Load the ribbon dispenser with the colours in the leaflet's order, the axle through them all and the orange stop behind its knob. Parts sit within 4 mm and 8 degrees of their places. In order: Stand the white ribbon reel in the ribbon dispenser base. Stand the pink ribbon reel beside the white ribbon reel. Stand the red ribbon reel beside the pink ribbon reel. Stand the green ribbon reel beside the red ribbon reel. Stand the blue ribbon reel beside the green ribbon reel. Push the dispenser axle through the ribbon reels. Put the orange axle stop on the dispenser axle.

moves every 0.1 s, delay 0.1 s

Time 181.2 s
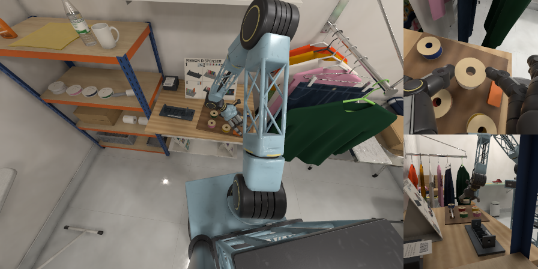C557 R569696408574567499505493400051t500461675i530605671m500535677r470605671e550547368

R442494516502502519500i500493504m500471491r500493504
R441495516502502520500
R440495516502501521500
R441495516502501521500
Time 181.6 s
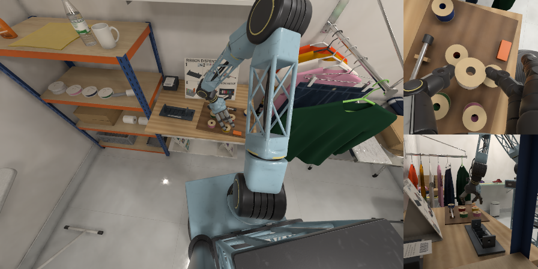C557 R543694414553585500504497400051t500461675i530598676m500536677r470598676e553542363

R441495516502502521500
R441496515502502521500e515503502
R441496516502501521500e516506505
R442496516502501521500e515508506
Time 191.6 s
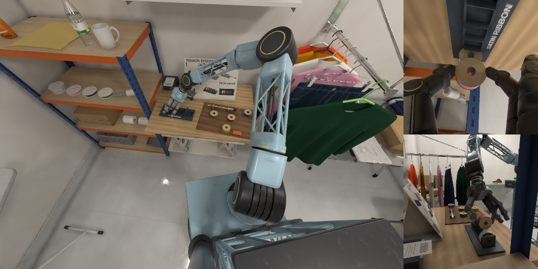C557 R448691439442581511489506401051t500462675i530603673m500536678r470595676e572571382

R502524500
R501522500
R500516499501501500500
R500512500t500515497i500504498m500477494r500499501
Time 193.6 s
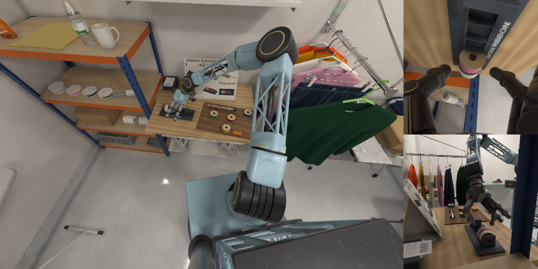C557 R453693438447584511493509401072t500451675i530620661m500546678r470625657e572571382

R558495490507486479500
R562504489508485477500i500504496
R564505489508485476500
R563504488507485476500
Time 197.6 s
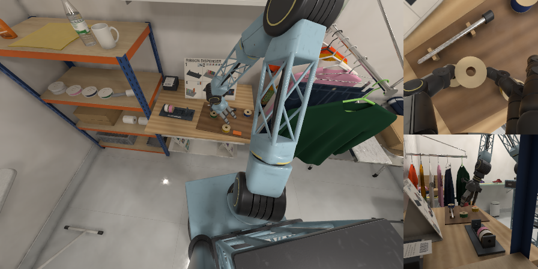C557 R534694424522591534567511426051t500462675i530607671m500536677r470600674e559533353

R452496510491513523500e531515512
R450496511490514524500t500519495e536522515
R448495511490514525500e539527519
R447496510490513525500e539532521
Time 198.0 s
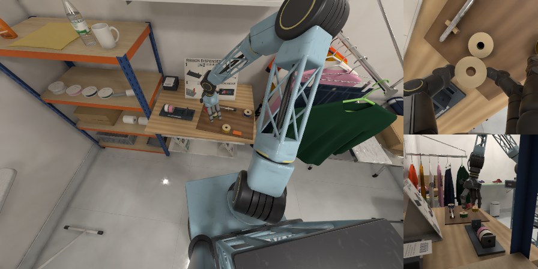C557 R513692428497598519545518413051t500461675i530607671m500536677r470595676e570538358

R448496510491514525500e538536522
R448496510490514525500e536541522
R448496510490514526500
R447497510491514526500
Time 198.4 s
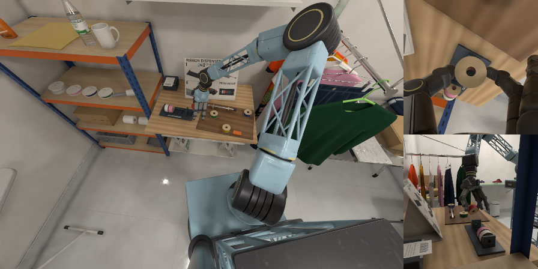C557 R489689432467594508520515403051t500461675i530607671m500536677r470595676e583552366

R448497509491514525500
R448497509491514525500
R452498508491513524500
R459500507492511520500
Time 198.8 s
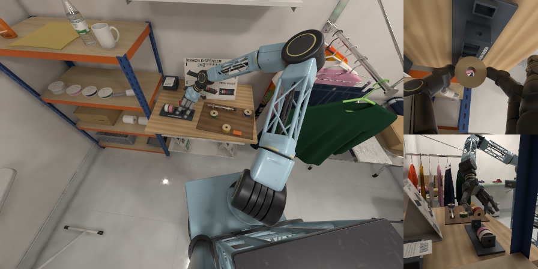C557 R467688435438578506495504400051t500461675i530607671m500536677r470595676e592570376

R472508505495508514500
R484513502498504509500
R493509500
R498503500500501502500
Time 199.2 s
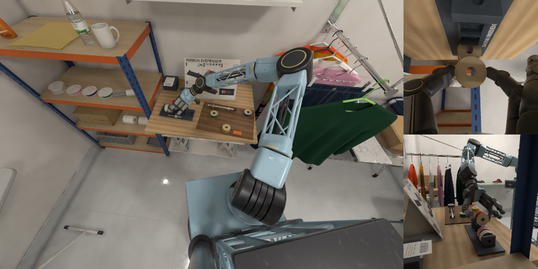C557 R456691437426567508486495401051t500461675i530607671m500536677r470595676e596586382

hold
hold
R501510500
R500520499500501500500
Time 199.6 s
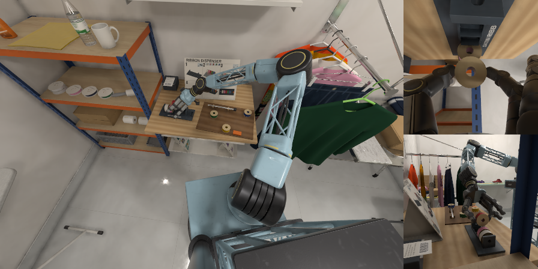C557 R456691437426567508485495401051t500461675i530607671m500536677r470595676e596588382

R500524499
R500520499
R501516500
R500512500t500515497m500478495r500499500
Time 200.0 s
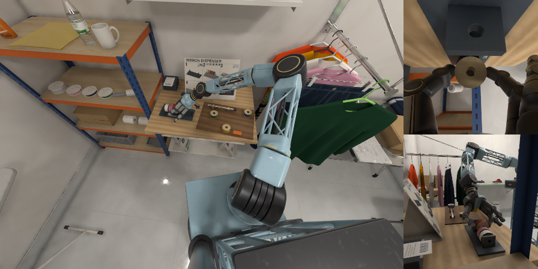C557 R456700437426567509484495401051t500461675i530607671m500536677r470595676e596594385

R500509500t500505499m500492499r500499500
R500508500t500499500m500500501r500501500
R500506500m500500499r500501500
R500502500t500499500m500500499
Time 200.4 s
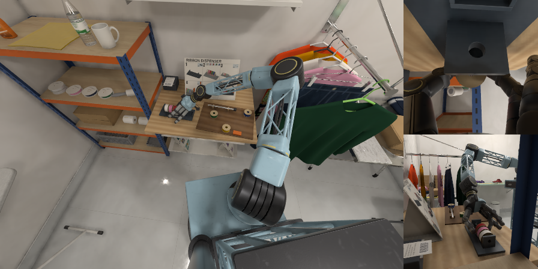C557 R456705437426567509484495401055t500460676i530607671m500538678r470596676e595597386

Rt500499500m500500499
Rt500497500m500502500
Rt500493500i500506496m500507500r500509495
Rt500491500i500510493m500509500r500517491
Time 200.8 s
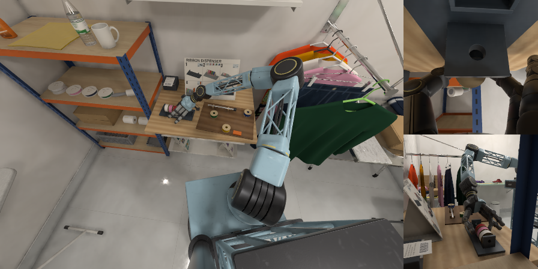C557 R456705437426567509484495401058t500458676i530607671m500539678r470596676e595597386

Rt500494500m500507500r500517490
Ri500507495r500516489
R500498500i500506495r500514490
R500485502r500511491
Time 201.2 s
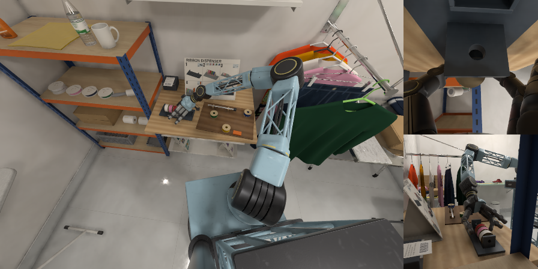C557 R456705437426567509484495401071t500452676i530616664m500546678r470615664e595597386

R502471503499500499500i500505496
R511464503495503495500i500505496r500503497
R519466502490507491500i500505496
R526479500485510487500i500505495
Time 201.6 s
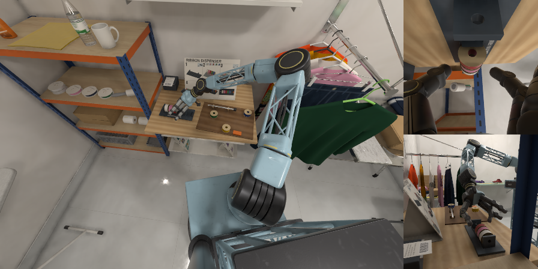C557 R459693438429570508480491402072t500452676i530620661m500547678r470624657e595588383

R532493498481513484500r500501500
R535502498480514483500i500504496
R535503498480514482500
R535503498479513482500
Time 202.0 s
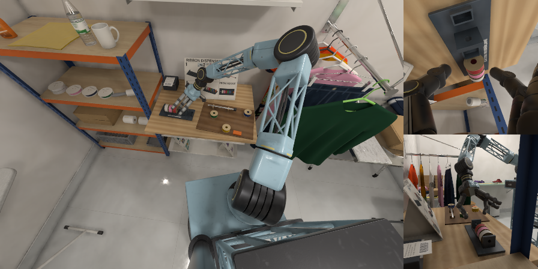C557 R473691438448585499459473413072t500452676i530621661m500547678r470625656e586568377

R535503498479513481500
R536504498479514481500i500505496
R535505498480514481500
R536505498480513482500
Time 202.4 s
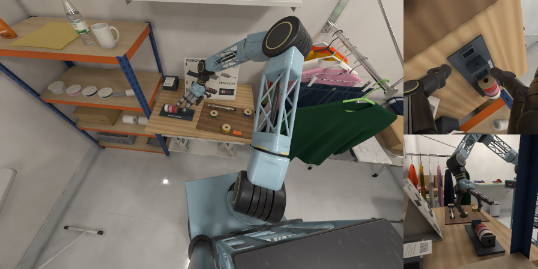C557 R489692436469593480434464434072t500452676i530623658m500547678r470625657e574562376

R536505498479513482500i500501499
R536505498479514481500
R535507498479513481500i500499501
R536507497479513482500
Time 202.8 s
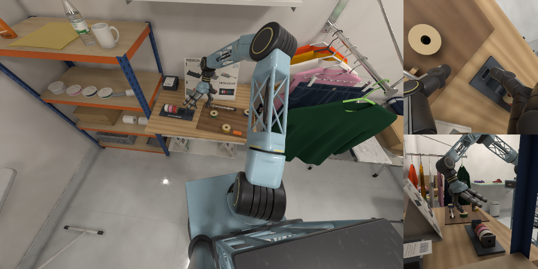C557 R505694435486589457414468460072t500452676i530625656m500547678r470625657e565566381

R537507498479513482500
R535506498480513482500
R531507498481512484500
R525506498485509487500
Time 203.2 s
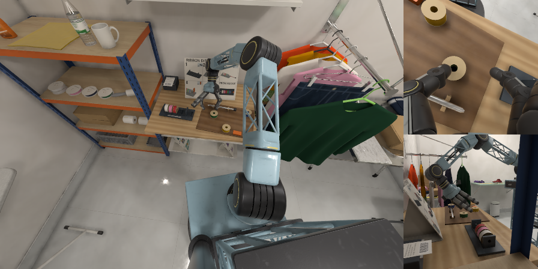C557 R522696434497574433402485488072t500452676i530625657m500547678r470625657e560582389

R519505498489506490500
R510502498
R503501499497500498500
hold
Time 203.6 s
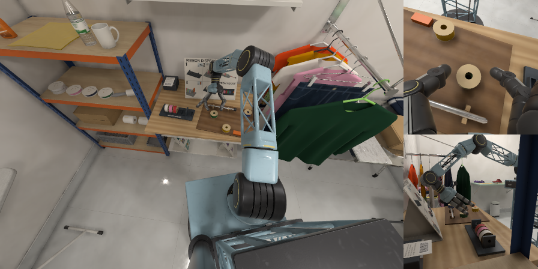C557 R527697433499567426400493495072t500452676i530625657m500547678r470625657e558588392

hold
R500510499
R500518498t500502500m500498500
R500521498t500505500m500495500
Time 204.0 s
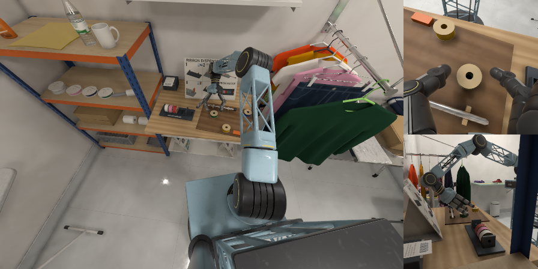C557 R527700433500566425400493494072t500452676i530625657m500547678r470625657e558590392

R500517499t500509500m500491500
R500515500t500511500m500489500
R500513500t500503500m500496500
R500508500t500510498i500497502m500485497r500497503
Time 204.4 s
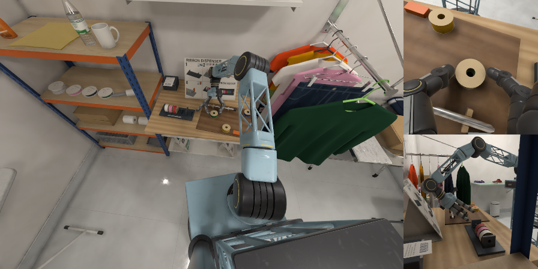C557 R527707432500566425400493494055t500460676i530625657m500538678r470625657e558595394

R500503500t500518495i500494505m500472492r500494505
Rt500524493i500493506m500464488r500492507
Ri500492506r500492506
R501497500t500524493i500492506m500465488r500492506
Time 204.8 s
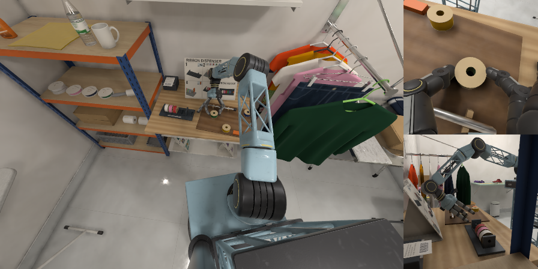C557 R527709432500566425400493494051t500461675i530619662m500536677r470619662e557596394

R500485500t500524494i500492506m500466489r500492506
R498471500502500501500i500492505r500492505
R489467500507495505500t500523494i500492505m500467489r500492505
R479472500512490510500i500492505r500494504
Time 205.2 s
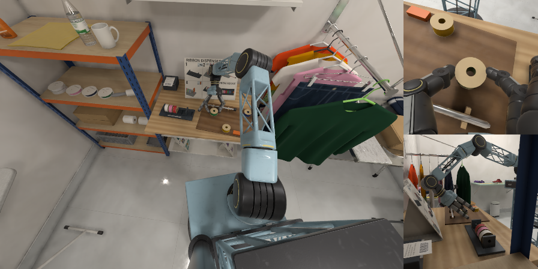C557 R526701433499568427401492493051t500462675i530609669m500536677r470609669e558591392

R471481500517486513500t500522495i500492505m500468490r500493504
R469489500519485515500t500521495i500492504
R468493500520484516500i500495502r500497501
R468494501520484516500i500497501m500469491r500497501
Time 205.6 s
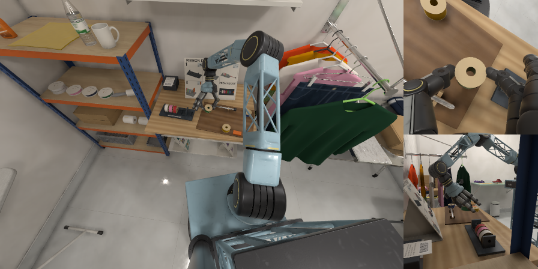C557 R514694433498584445408477469051t500462675i530599675m500536677r470601674e559573385

R468493501520485516500i500496501r500497501
R468493500520485516500t500520495m500470491r500495502
R469494501520485516500
R468495501521484516500e522483486
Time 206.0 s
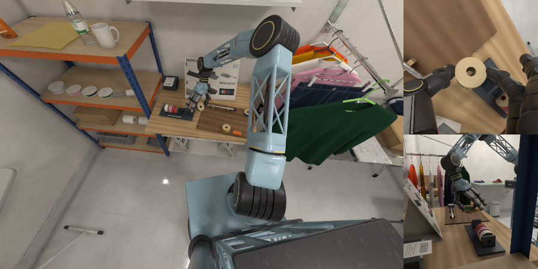C557 R499692434487594470425471441051t500462675i530595676m500536677r470597675e563561378

R468495501521484517500m500470491r500498501e525488488
R469495500520485517500m500471491e525494490
R470496501520485517500t500519495
R470496501520484517500
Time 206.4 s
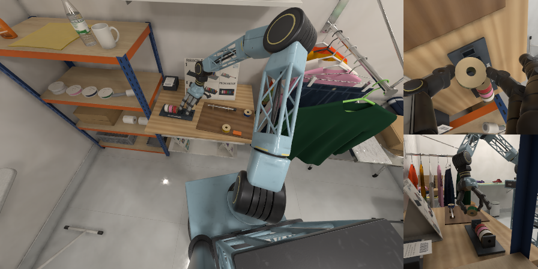C557 R485690434469595493448477418051t500462675i530594676m500536677r470595676e572555373

R470496502520484517500
R469497502520485516500
R471498502519485516500
R474499501517486515500
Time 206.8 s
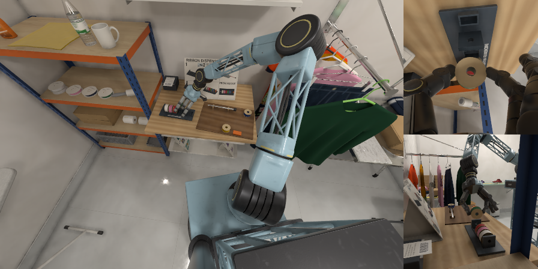C557 R471688435447585509474494404051t500462675i530594676m500536677r470595676e582560373

R483506502512491511500
R490512501507495507500
R495511500
hold
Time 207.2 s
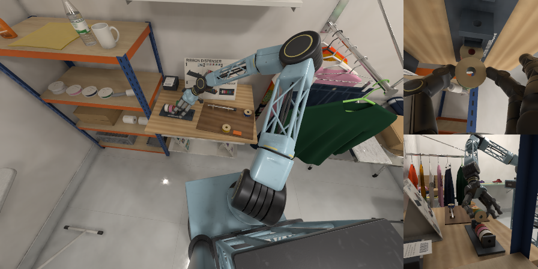C557 R464690435435575514486506401051t500462675i530594676m500536677r470595676e592572377

hold
R500500500
R500502500
R501510500
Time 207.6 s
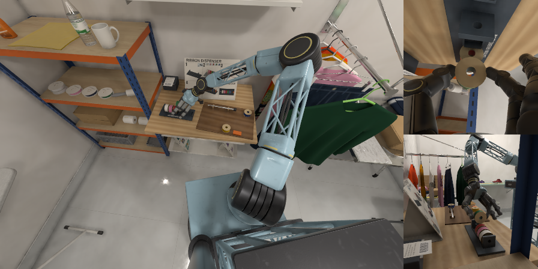C557 R464691435435575514486506401051t500462675i530594676m500536677r470595676e592573377

R502519500500499500500
R503523501
R502522500
R500516500
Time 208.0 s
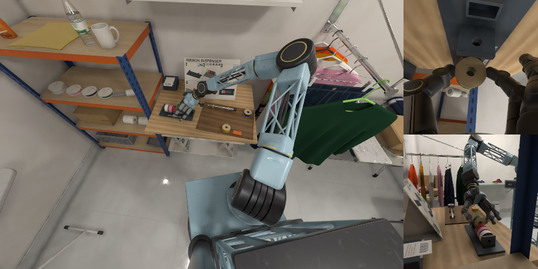C557 R464699435435575513487506401051t500462675i530594676m500536677r470595676e592578380

R499512500t500515497m500477494
R500510500t500505499m500492499
R500509500t500499500m500500501
R500505500m500501500
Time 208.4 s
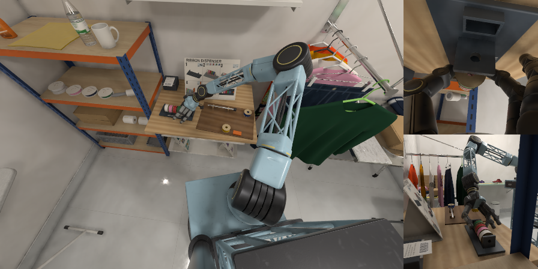C557 R464705436435574513487506401053t500461675i530594676m500537678r470595676e591583382

Rt500499500
Rt500499500m500500499
Rt500497500i500502499m500502500r500502499
Rt500493500i500511495m500507500r500511494
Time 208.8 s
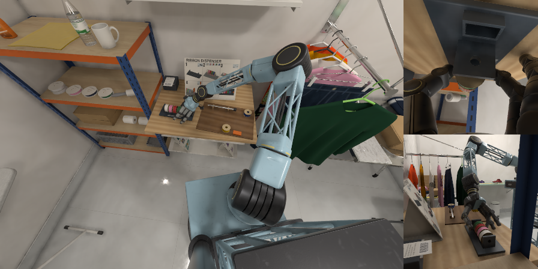C557 R464705436435574513487506401056t500459675i530594676m500538678r470595676e591583382

Rt500490500i500520489m500509500r500519489
Rt500493500m500507500r500520488
Rt500497500i500516490m500503500r500518488
R500497500i500512491r500511492
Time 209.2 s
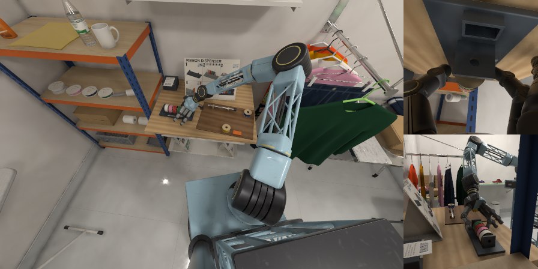C557 R464705435435575513487506401072t500451675i530612666m500546678r470613666e591583382

R500484500i500509493r500508493
R503470500500500499500i500505496r500505496
R518463500501497494500
R534466500503494488500i500504496
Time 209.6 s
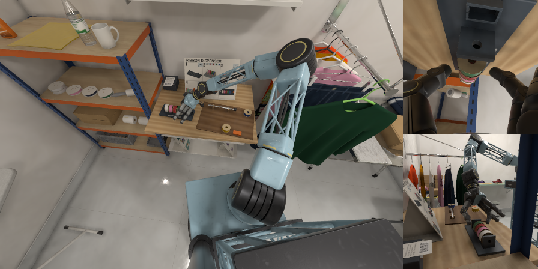C557 R466697436436575513487507401072t500451675i530622660m500546678r470624657e592578380

R550480499504492483500e499457475
R559496498504491480500e493461478
R564503499504490478500
R565504499504490477500
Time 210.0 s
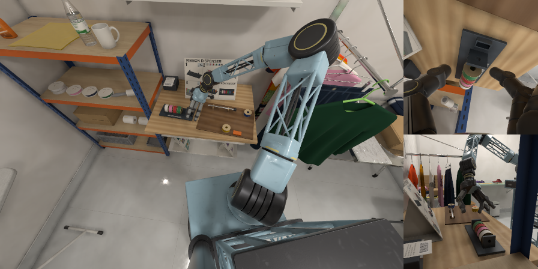C557 R492691435458590512505516401072t500451675i530624657m500546678r470625657e592558367

R564504498504490476500
R564504498504490476500
R565504498504491476500
R565504498504491476500
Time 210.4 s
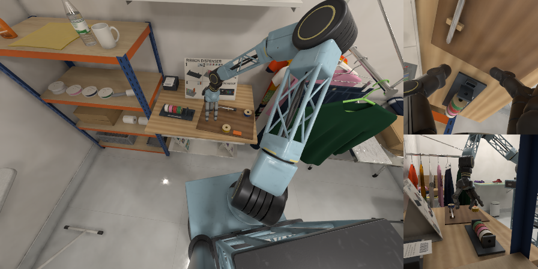C557 R516692435484598514522518404072t500451675i530625657m500546678r470625657e588549362

R564504498504490476500
R564505497505490476500
R565505497505491476500
R565505497505491476500e477491497
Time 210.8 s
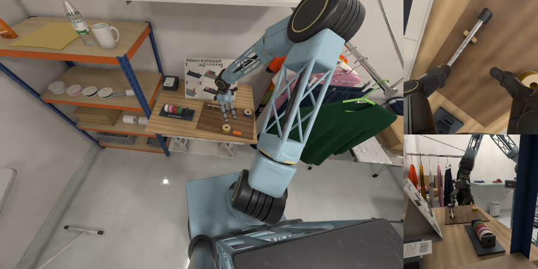C557 R544695435513597522542514410072t500451675i530625657m500546678r470625657e578540357

R565505498505490476500e481496501
R564505498505490477500e484500504
R560505497505491478500e488504508
R556505497504492479500e494508510
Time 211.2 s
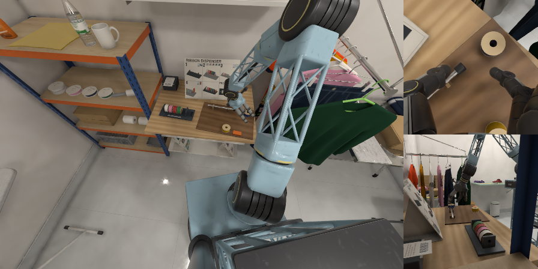C557 R573696434539586533558505419072t500451675i530625657m500546678r470625657e571537356

R544504498504494483500e498509510
R530504499503496488500
R516502499502498493500
hold
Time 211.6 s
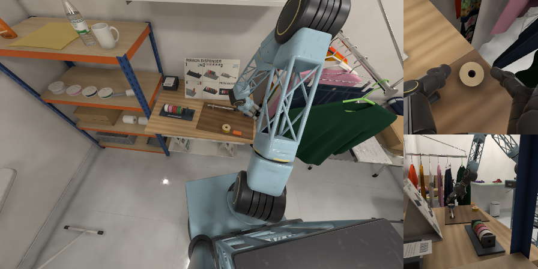C557 R590698434552575540565496424072t500451675i530625657m500546678r470625657e571540359

hold
hold
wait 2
R501500500
hold
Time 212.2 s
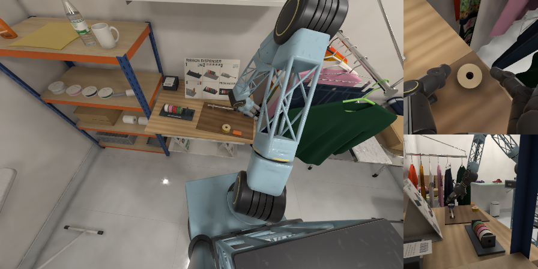C557 R590698434553574541565495424072t500451675i530625657m500546678r470625657e570541360

hold
hold
R499510499
R499518499t500502500m500498500
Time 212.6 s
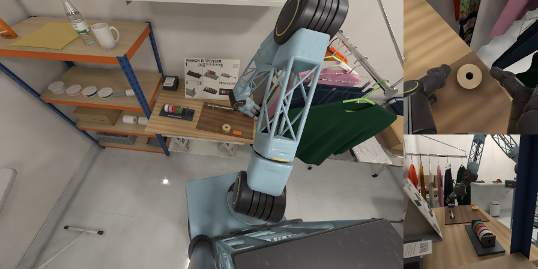C557 R590698434553574541565495424072t500451675i530625657m500546678r470625657e571541360

R499520500t500505500m500495500
R499517500t500509500m500492500
R499515499t500511500m500489500
R500513500t500503500m500496500e506511508
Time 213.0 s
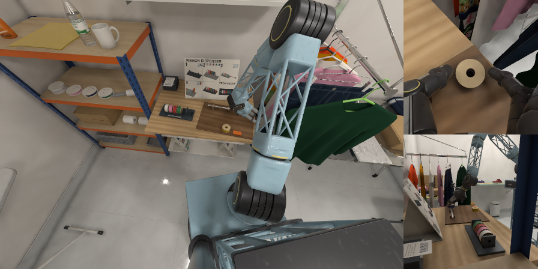C557 R590706434554574541565495424061t500456676i530625657m500541678r470625657e571547365

R500508500t500510498i500495504m500485497r500497502
Rt500518496i500493506m500472492r500494505
Rt500524494i500493506m500464488r500492507
Ri500492506r500492506
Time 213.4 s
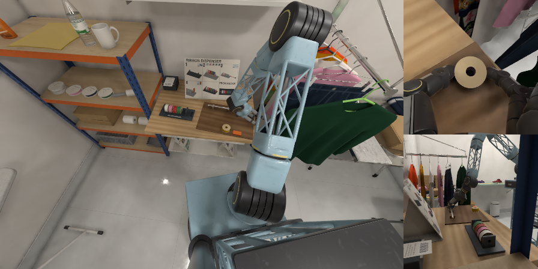C557 R590709434554574541565495424052t500461675i530620661m500536677r470621660e572549368

R500498500t500525493i500492506m500465488r500492506
R500486500t500524494i500492506m500466489r500492506
R497472500499500501500t500523494i500492505m500467489r500492505
R482467500498503507500t500522495i500492505m500468490r500492505
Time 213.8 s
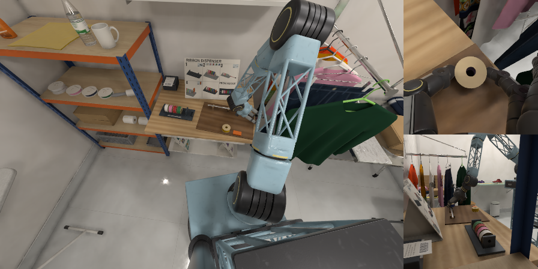C557 R589703434553574540565495424051t500461675i530610668m500536677r470610669e571545363

R465472500497506514500i500492505e495473474
R452482501496508519500t500521495i500492505m500469491r500494504e500480479
R447490502495509521500t500520495i500492504m500470491r500494503e506489486
R444494503495509523500e513496492
